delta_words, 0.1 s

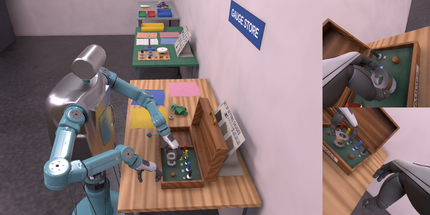R -56 974 895, 0 100 0, 99 0 15, 61, tips 15 9 125, 24 85 126, 7 85 126. L 64 1048 1137, 0 100 0, -80 0 60, 50, tips 17 -13 125, 24 -79 125, 7 -78 125. Base. Camera 1143, 0 53 84, 100 0 0

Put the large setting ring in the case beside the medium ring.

R right 0t500500500i500499500m500499500 L right 3 up 1 near 37 cw 2 close 15t502473495i499513498m500514496
